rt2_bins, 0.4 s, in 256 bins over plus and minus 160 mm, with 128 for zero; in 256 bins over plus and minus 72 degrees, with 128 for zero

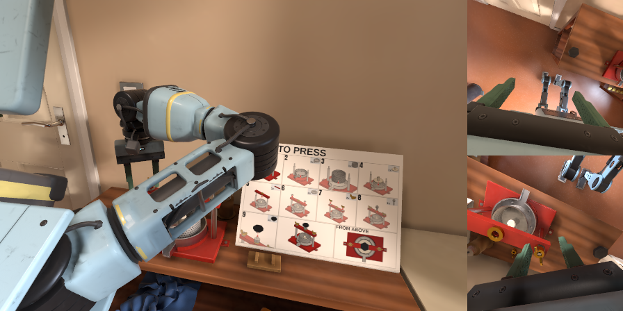R 431 -195 173, 0 0 -100, -53 85 0, 52. L 388 191 351, 0 0 -100, 0 -100 0, 110. Base. Camera -105 -489 484, 93 10 -36, 12 -99 4

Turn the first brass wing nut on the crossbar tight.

0 118 152 129 128 127 149 135 128 128 128 128 128 128 0 128 128 128
